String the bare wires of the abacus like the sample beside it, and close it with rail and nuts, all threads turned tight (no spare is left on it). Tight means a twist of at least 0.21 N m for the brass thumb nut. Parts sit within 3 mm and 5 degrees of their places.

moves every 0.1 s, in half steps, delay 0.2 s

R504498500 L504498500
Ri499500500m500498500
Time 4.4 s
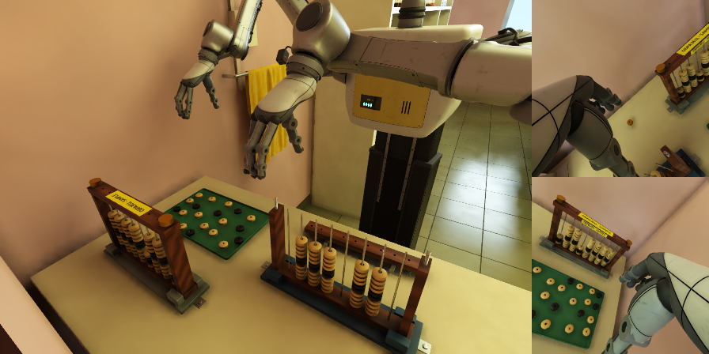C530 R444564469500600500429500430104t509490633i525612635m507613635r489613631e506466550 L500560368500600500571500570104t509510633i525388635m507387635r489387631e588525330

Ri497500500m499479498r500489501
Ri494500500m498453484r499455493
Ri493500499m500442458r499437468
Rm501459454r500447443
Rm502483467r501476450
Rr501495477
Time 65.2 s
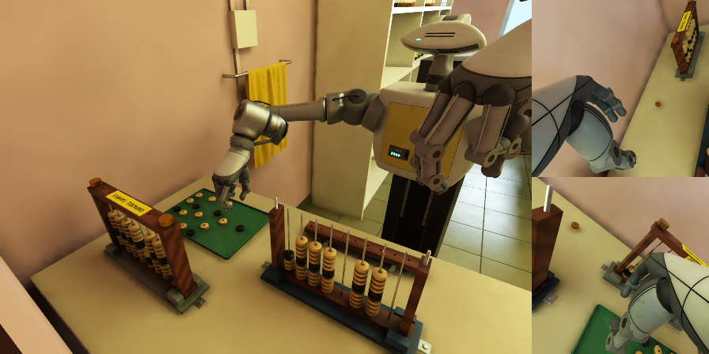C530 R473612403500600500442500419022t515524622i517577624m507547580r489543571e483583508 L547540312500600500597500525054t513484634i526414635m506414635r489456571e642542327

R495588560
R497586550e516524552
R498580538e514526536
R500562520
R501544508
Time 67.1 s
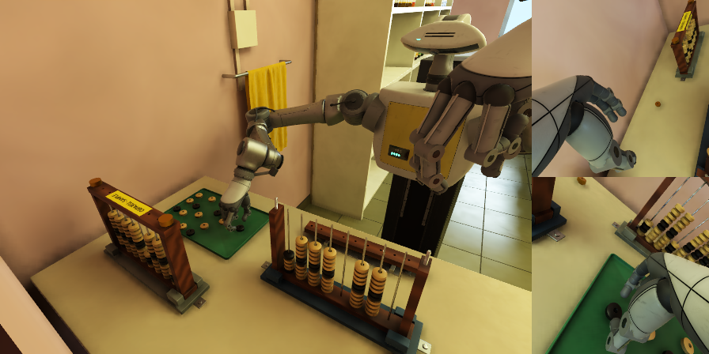C530 R470643419500600500441500419021t515525622i517576624m507547580r489543571e489596529 L547540312500600500597500525054t513484634i526414635m506414635r489456571e642542327

Rt501505500i500495500
R504502502t501505500i500495500
Rt500502499i500498499
Rt500504498i501496498m500500497r500501497
R502504502t500504498r500500497
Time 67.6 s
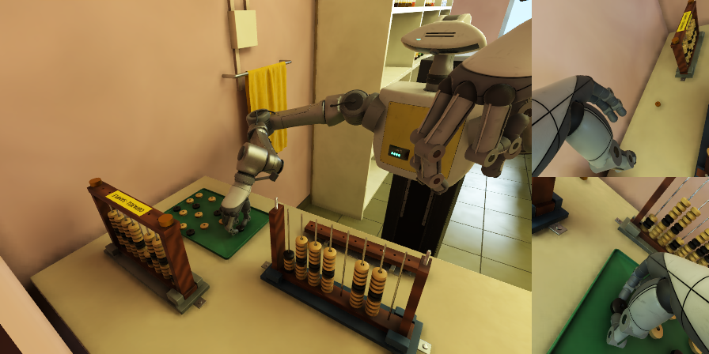C530 R470647419500600500441500419011t516531623i518570624m507547580r489543571e489598529 L547540312500600500597500525054t513484634i526414635m506414635r489456571e642542327

R502500502t500505499i501495499m500500496r500500497
R502488500t500505499m500500497r500500497
R504470498t500505499m500500497r500500497
R511444491t500505499m500500497r500500497
R518424480t500504499m500500497r500501497
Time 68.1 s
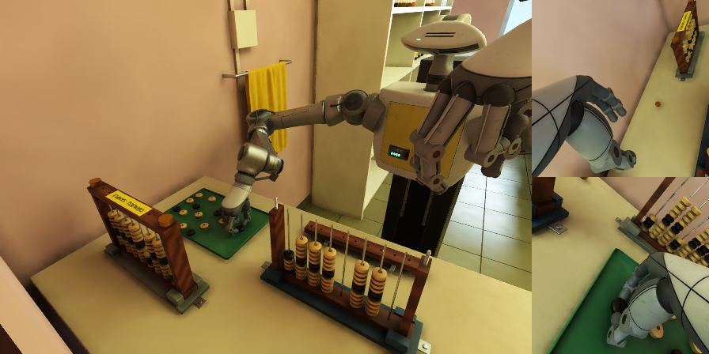C530 R470646419500600500441500419010t517532622i518570624m507547575r489544566e489597529 L547540312500600500597500525054t513484634i526414635m506414635r489456571e642542327

R528408465
R535402456t500504499m500500497r500501498
R539400452
R537400452
R537400452e484454426
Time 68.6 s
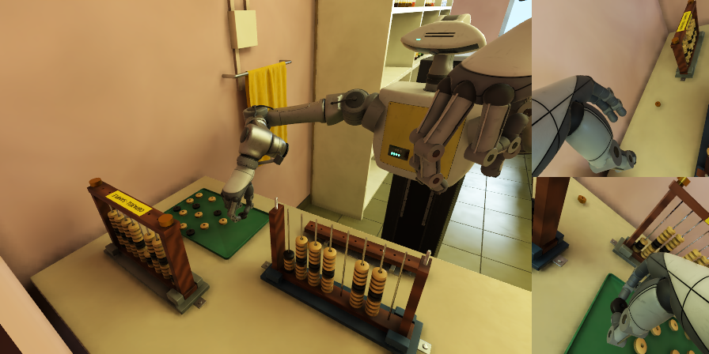C530 R475628412500600500441500419010t517532622i518570624m507547572r489545563e486590522 L547540312500600500597500525054t513484634i526414635m506414635r489456571e642542327

R539400452
R542402450
R542406446
R547412443
R549418439
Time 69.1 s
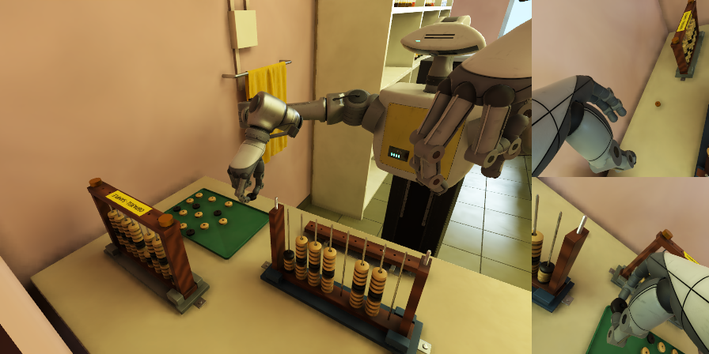C530 R486600398500600500441500419010t517532622i518570624m507547570r489545562e482577500 L547540312500600500597500525054t513484634i526414635m506414635r489456571e642542327

R549432439
R547452441
R537474452
R530490463
R532500461
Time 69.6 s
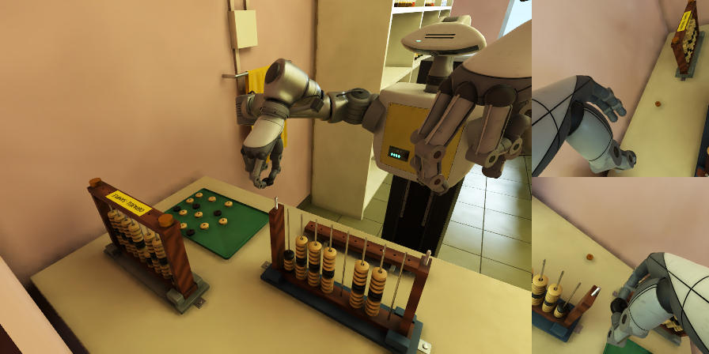C530 R497584384500600500441500419010t517532622i518570624m507547570r489545562e484569482 L548540312500600500597500526054t513484634i526414635m506414635r489456571e642542327

R537506454
R535516460
R523520472
R511516489
hold
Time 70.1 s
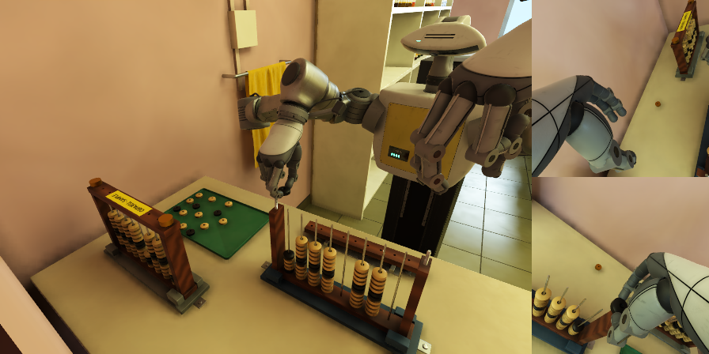C530 R505585373500600501441500419010t517532622i518570624m507547570r489545562e487569469 L548540312500600500597500525054t513484634i526414635m506414635r489456571e642542327

hold
hold
hold
hold
hold
R500498504
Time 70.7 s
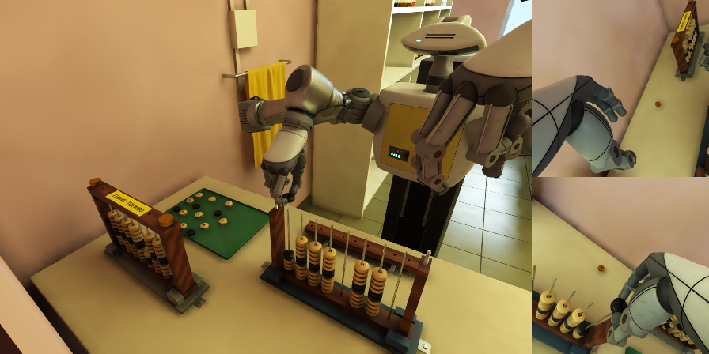C530 R506587371500600500441500419010t517532622i518570624m507547570r489545562e487570468 L548540312500600500597500525054t513484634i526414635m506414635r489456571e642542327

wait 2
R502498502
hold
R502506502
R502522502
R500532504
R500534504
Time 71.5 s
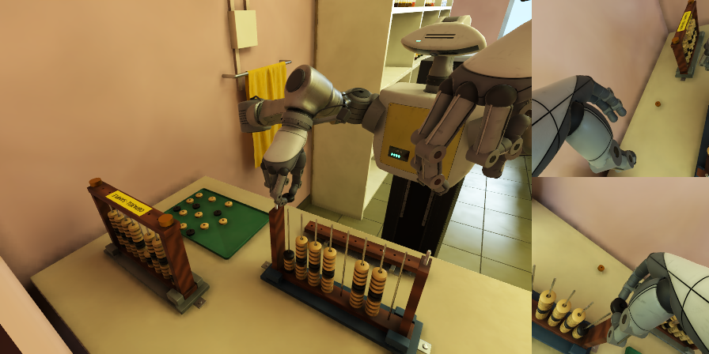C530 R506588371500600500441500419010t517532622i518570624m507547570r489545562e487572468 L548540312500600500597500525054t513484634i526414635m506414635r489456571e642542327

R500528502
R502526502
R502518502
R502508502
hold
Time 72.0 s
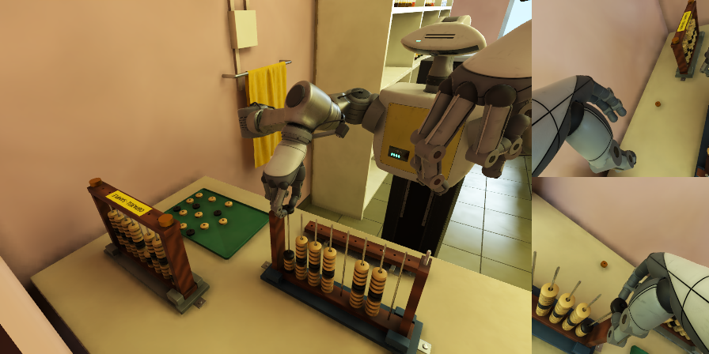C530 R506595371500600500441500419010t517532622i518570624m507547570r489545562e487576469 L548540312500600500597500525054t513484634i526414635m506414635r489456571e642542327

hold
hold
Rt500502500i500497499
R502500502t500501500i500499500
Rt500499500i500501500
R500502502e500496502
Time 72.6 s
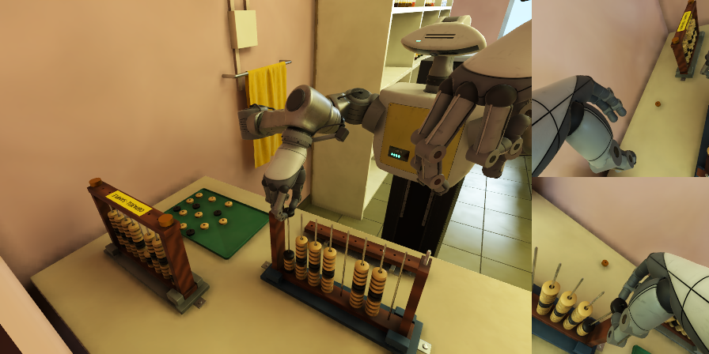C530 R506597371500600500441500419011t517531622i518570624m507547570r489545562e487577469 L548540312500600500597500525054t513484634i526414635m506414635r489456571e642542327

Rt500499500i500501500e500498502
R502496502t500499500i500501500
R502480504t499495500i499505500m500500501
R497456506t499494500i499506500m500499505r500499504
R481440522m500500507r500499506
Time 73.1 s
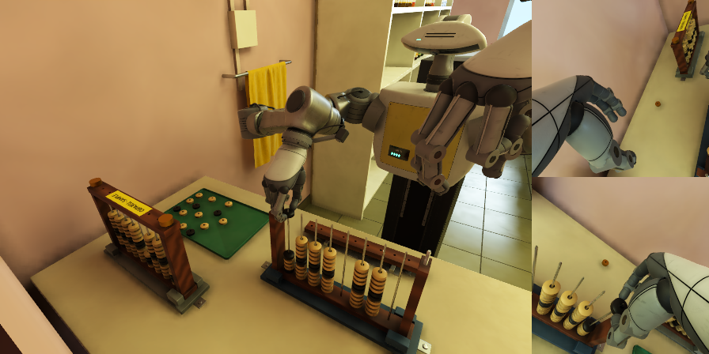C530 R506597371500600500442500419014t516530622i518572624m507547570r489545562e486576470 L548540312500600500597500525054t513484634i526414635m506414635r489456571e642542327

R465442542m500500507r500499506
R449476563m500500505r500500505
R440518574
R436548573r500500502
R438556572m500500501
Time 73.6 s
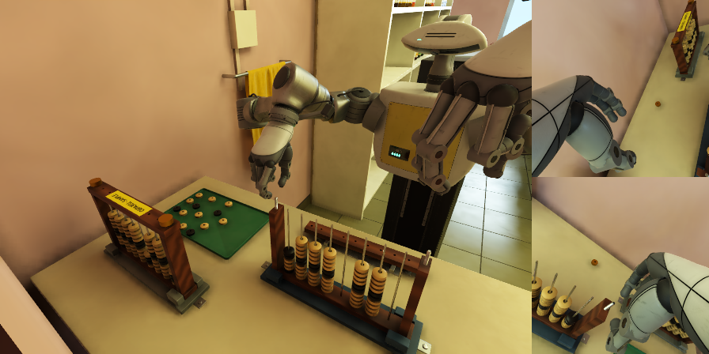C530 R498587381500600500441500419022t515524622i517577624m507547579r489544570e485571477 L548540312500600500597500525054t513484634i526414635m506414635r489456571e642542327

R442560568e494532590
R444562566e499528586
R444564566e503528583
R444566566e507526583
R445566564
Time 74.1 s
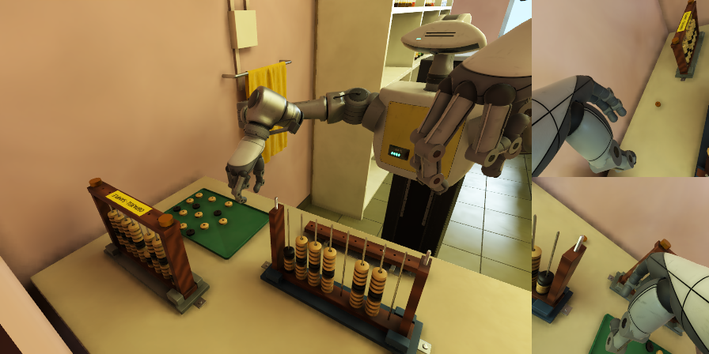C530 R482603398500600500442500419022t515524622i517577624m507547580r489544571e482578501 L547540312500600500597500525054t513484634i526414635m506414635r489456571e642541327

R445566564
R447566565
R447566565
R445566564
R447566563
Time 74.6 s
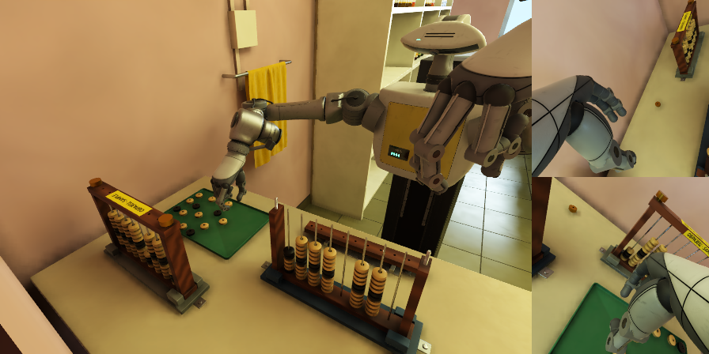C530 R466622416500600500442500419022t515524622i517577624m507547580r489544571e486585526 L547540312500600500597500525054t513484634i526414635m506414635r489456571e642542327

R456568553
R465568542
R481558524
R495542510
R502522500
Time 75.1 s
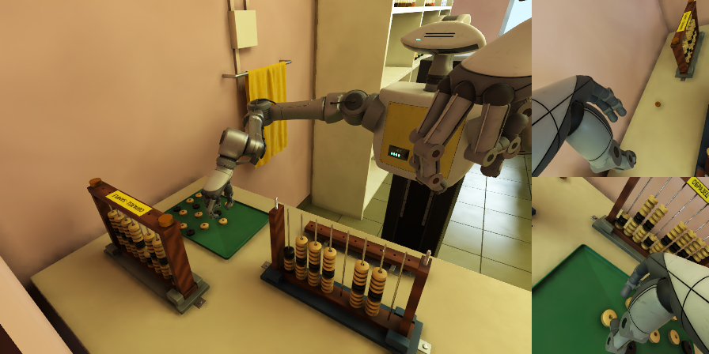C530 R456638428500600500442500419022t515524622i517577624m507547580r489544571e490588535 L547540313500600500597500525054t513484634i526414635m506414635r489456571e642542327

hold
hold
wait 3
R504496498
hold
hold
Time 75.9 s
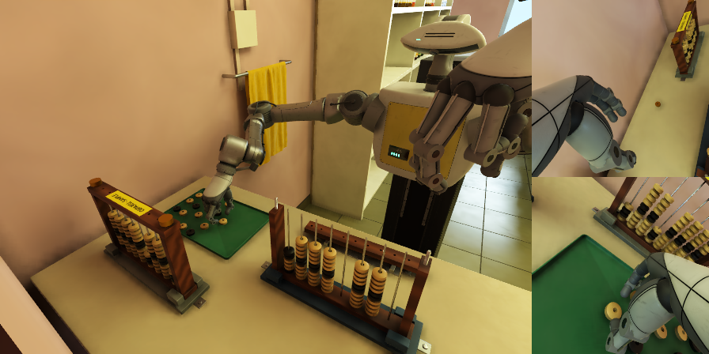C530 R455642428500600500441500419022t515524622i517577624m507547580r489544571e490591536 L547540312500600500597500525054t513484634i526414635m506414635r489456571e642542327

hold
R502518502t500504500i500496500
R502534502t501505500i501494500
R502528502t501505500
R502510502t501505500i501494500
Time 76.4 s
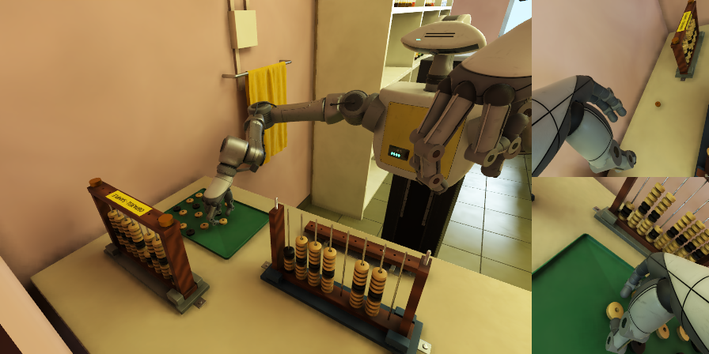C530 R456646428500600500442500419017t516527622i517574624m507547580r489544571e491593536 L547540312500600500597500525054t513484634i526414635m506414635r489456571e642542327

Rt501505500i500495500
Rt501505500i500495500
Rt500501499i500499499
Rt500504498i501496498m500500498r500500498
Rt500504498m500500496r500500497
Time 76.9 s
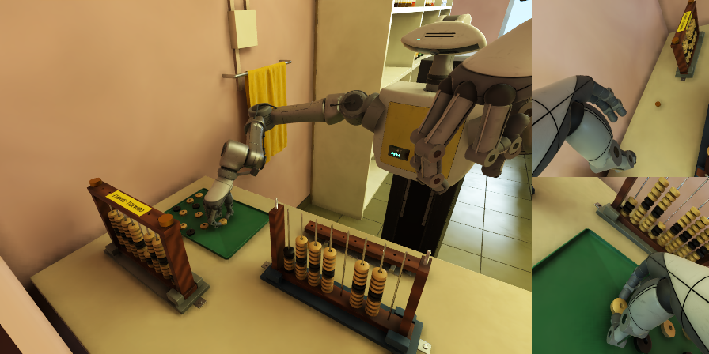C530 R456647428500600500441500419010t517532623i518570624m507547580r489544571e491593536 L548540312500600500597500526054t513484634i526414635m506414635r489456571e642542327

R502498502t500504499r500500497
R504486500t500504500m500500496r500500497
R504470498t500504500m500500497r500500497
R513448487t500504499m500500497r500500497
R525430475t500504499i500495499m500500497r500501497
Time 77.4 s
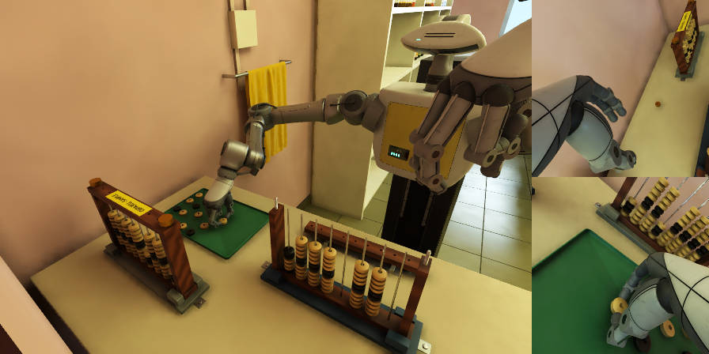C530 R456645428500600500441500419010t517532622i518569623m507547574r489544566e490592536 L547540312500600500597500525054t513484634i526414635m506414635r489456571e642542327

R539418458e482476460
R550416447t500504499m500501497r500501498e479474449
R555414442e479480439
R555416442
R555414442t500504499r500501499
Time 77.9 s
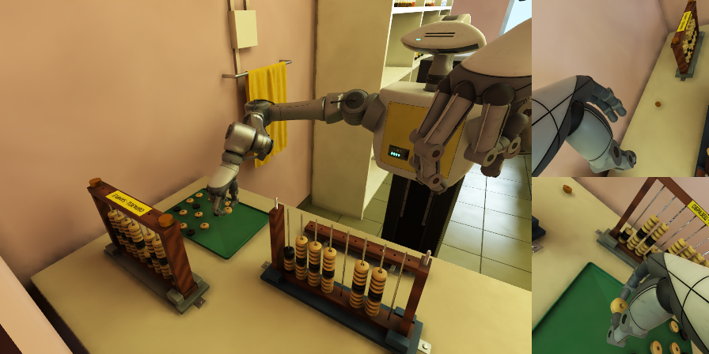C530 R465625418500600500441500419010t517532622i518569623m507548570r489545563e487586527 L547540312500600500597500525054t513484634i526414635m506414635r489456571e642542327

R555416442
R555416442
R555416442
R555416440
R557420440
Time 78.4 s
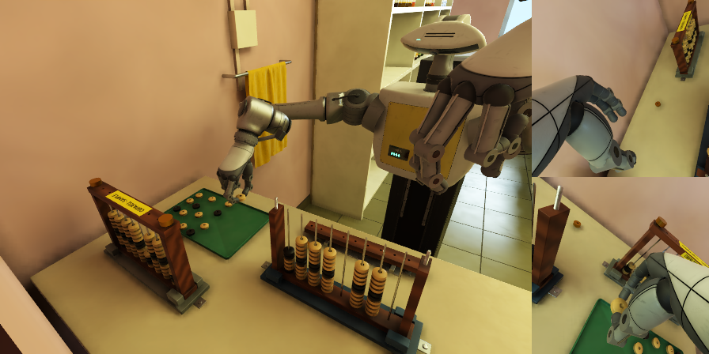C530 R479604402500600500441500419010t517532622i518569623m507548570r489546562e482580508 L547540312500600500597500525054t513484634i526414635m506414635r489456571e642542327

R559424438
R559430436
R559442436
R555456442e513470421
R543474454
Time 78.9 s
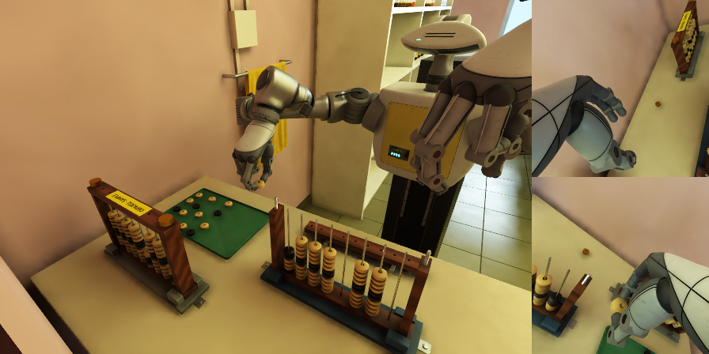C530 R492587388500600500441500419010t517532622i518569623m507548570r489546562e482573490 L547540312500600500597500525054t513484634i526414635m506414635r489456571e642542327

R534488466
R534500464
R539508460
R534516466
R525520477
